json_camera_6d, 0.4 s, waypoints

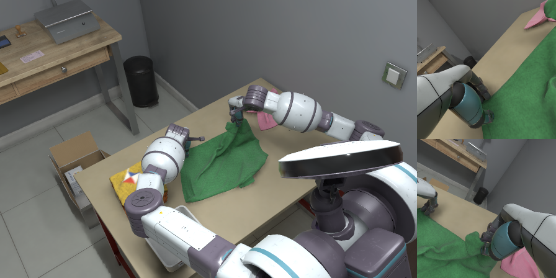R 125 -79 1720, 3 67 74, -39 -67 63, 0, tips 20 45 154, 33 60 154, 6 61 154. L -104 51 1784, 6 68 73, 11 72 -68, 28, tips 21 -34 153, 30 -82 155, 6 -83 155. Base. Camera 1307, -5 -71 -70
{"right": {"position": [0.125, -0.079, 1.720], "rotation": [-0.922, 0.305, -0.239, -0.387, -0.674, 0.630], "gripper": 0.000, "thumb": [0.020, 0.045, 0.154], "index": [0.033, 0.060, 0.154], "middle": [0.006, 0.061, 0.154]}, "left": {"position": [-0.104, 0.051, 1.784], "rotation": [0.992, -0.124, 0.033, 0.113, 0.721, -0.683], "gripper": 0.028, "thumb": [0.021, -0.034, 0.153], "index": [0.030, -0.082, 0.155], "middle": [0.006, -0.083, 0.155]}, "base": [0.000, 0.000, 0.000]}

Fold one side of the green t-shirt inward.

{"right": {"position": [0.125, -0.079, 1.720], "rotation": [-0.922, 0.306, -0.239, -0.387, -0.674, 0.630], "gripper": 0.000, "thumb": [0.025, 0.076, 0.142], "index": [0.028, 0.043, 0.146], "middle": [0.006, 0.053, 0.150]}, "left": {"position": [-0.104, 0.054, 1.783], "rotation": [0.992, -0.124, 0.033, 0.113, 0.721, -0.683], "gripper": 0.020, "thumb": [0.021, -0.039, 0.153], "index": [0.030, -0.077, 0.154], "middle": [0.006, -0.077, 0.155]}, "base": [0.000, 0.000, 0.000]}
